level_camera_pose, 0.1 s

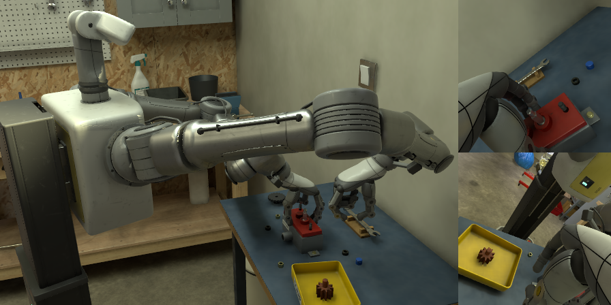R 266 538 905, 0 100 0, -100 0 8, 10, tips 17 32 122, 18 69 124, 7 47 79, -11 44 71. L 178 628 1060, 0 100 0, -96 0 -27, 51, tips 13 -16 134, 26 -83 135, 7 -83 135, -11 -46 60. Base. Camera 692, -1 37 93, 100 4 0
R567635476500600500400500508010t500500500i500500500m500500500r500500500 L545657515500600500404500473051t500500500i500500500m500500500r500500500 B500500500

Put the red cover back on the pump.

R567635476500600500400500508011 L544657515500600500404500473049i500499501r500501500
